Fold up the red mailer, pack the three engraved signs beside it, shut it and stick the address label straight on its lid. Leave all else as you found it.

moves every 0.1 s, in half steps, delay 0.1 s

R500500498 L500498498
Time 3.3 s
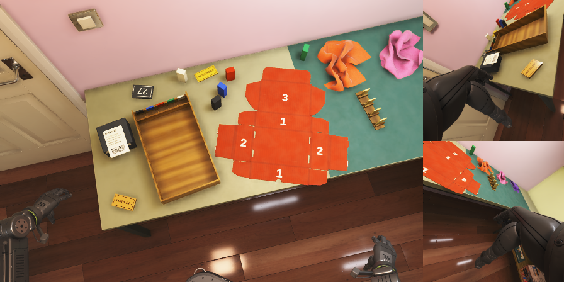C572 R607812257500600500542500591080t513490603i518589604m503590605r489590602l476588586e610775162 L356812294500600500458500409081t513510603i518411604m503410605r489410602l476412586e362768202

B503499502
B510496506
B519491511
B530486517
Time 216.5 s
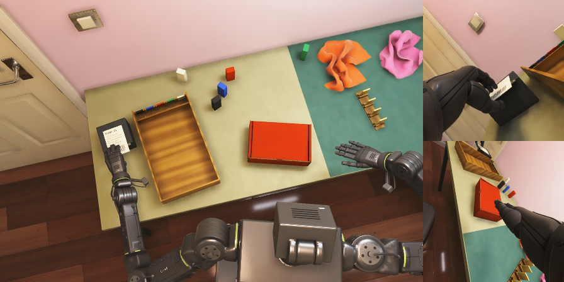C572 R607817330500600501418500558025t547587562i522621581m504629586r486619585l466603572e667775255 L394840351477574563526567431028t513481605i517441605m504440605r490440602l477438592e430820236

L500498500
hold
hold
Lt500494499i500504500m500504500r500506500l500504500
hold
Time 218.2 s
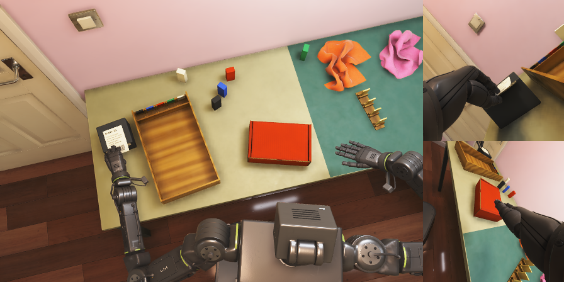C572 R607817330500600501418500558025t547587562i522621581m504629586r485619586l466603572e667775255 L393840351477574563526567431005t512470605i517454606m504452605r489455602l476456592e430821236

Lt501491498i500505499r500502499l500501500
Lt501493498i500505498m500504498
Lt501492498i500507498r501503499
Lt501491497i499507497
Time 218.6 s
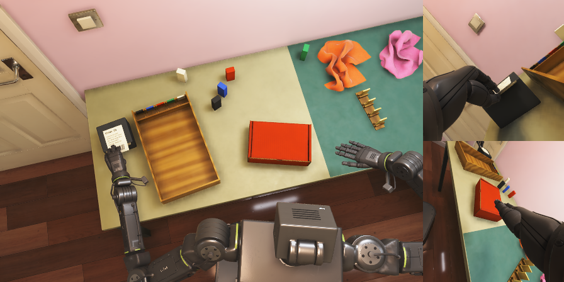C572 R607817330500600501418500558025t547587562i522621581m504629586r485619585l466603572e667775255 L393840352477574563526567431002t513467604i518453605m503452605r489454602l476457592e430821236

Lt501490497i499508497m500505498r501504498
hold
Rr500499500 Lt501489496i500510496m500506498
Rr500502497
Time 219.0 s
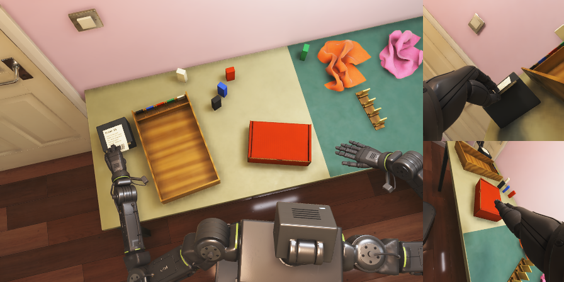C572 R607818330500600501418500558025t547587562i522621581m504629586r485619585l466603572e667775255 L393840352477574563526567431001t513465604i517453606m503451605r490454602l476457592e430821236

Rr500503496
L499502494
L501496490
L503490486
R500498496 L504484482
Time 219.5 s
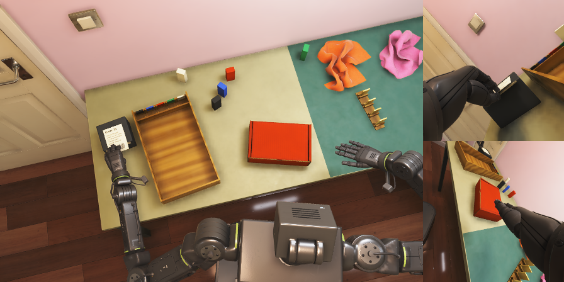C572 R607818330500600501418500558025t547587562i522621581m504629586r486619585l466603572e667775255 L393839352477574563526568431000t513464604i518453606m503451606r489454602l476457592e429821237

L506476477
L508468475
L508456479
L507444483
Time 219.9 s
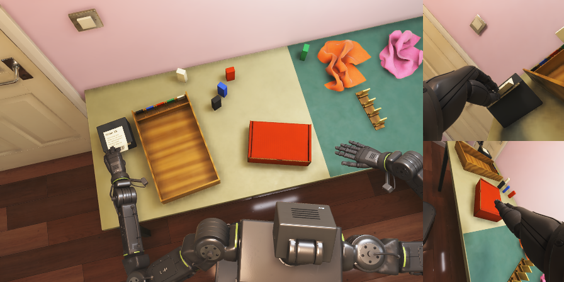C572 R607817329500600501418500558025t547587562i522621581m504629586r486619585l466603572e667775255 L394836349477574563526567431000t513464604i518455605m503454604r490456601l476457592e429819234

L507426483t500492497m501503498r500499501
L508410479
L510400475
L512394471e488448471
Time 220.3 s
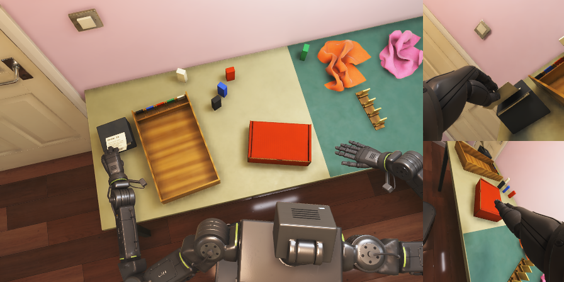C572 R607817330500600501418500558025t547587562i522621581m504629586r486619585l466603572e667775255 L395826346477574563527567430000t513464604i518455605m504454604r490457602l476457592e427813230

L532412479500508500500e490450475
Rr500499500 L572442498502524500500e489454483
Rr500502497 L608474517502538500500e483454493
L629492529502546500500
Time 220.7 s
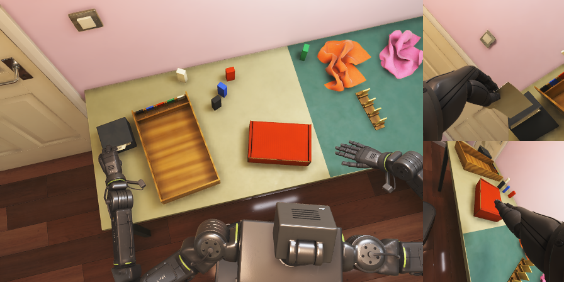C572 R607817329500600501418500558025t547587562i522621581m504629586r486619586l466603572e667775255 L400811343479574564524567429000t513464604i518456605m504454604r490457602l476457592e425804226

L635498533502550500500
L637500534502550500500
L637500534504552498500
L637500535502550498500
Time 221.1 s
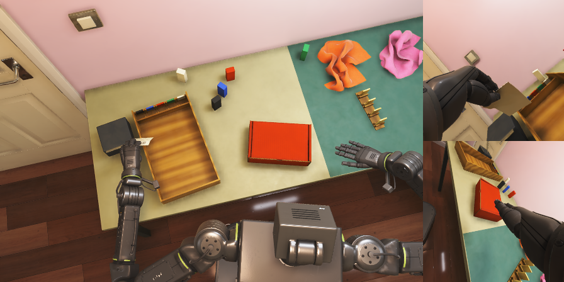C572 R607817330500600501418500558025t547587562i522621581m504629586r486619586l466603572e667776255 L422810348496574567505567426000t513464604i518456605m504454604r490457602l476457592e421797227

L637502535502552498500
L637502535502552498500
L637500535502552498500
L637500535502550498500
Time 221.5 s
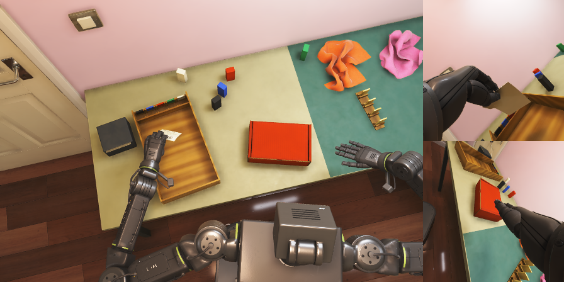C572 R607817330500600501418500558025t547587562i522621581m504629586r486619585l466603572e667776255 L444810354516573566484568429000t513464604i518456605m504454604r490457602l476457592e415791237

L638500536502550500500
L638498536504550500500
L633500535502550500500
L625498532502546498500
